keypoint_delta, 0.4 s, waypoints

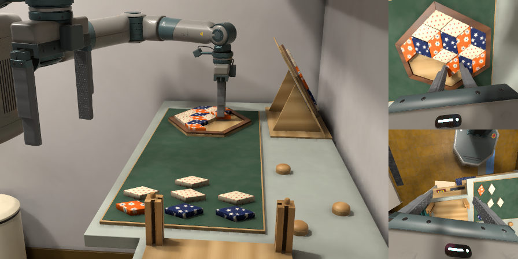R -216 236 724, 0 100 0, 37 0 93, 128. L 91 455 1527, -1 100 0, 12 0 99, 40. Base. Camera 500, 0 32 95, 100 0 0

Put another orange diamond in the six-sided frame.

R500500500 L500501499503499514499500490 B500500500
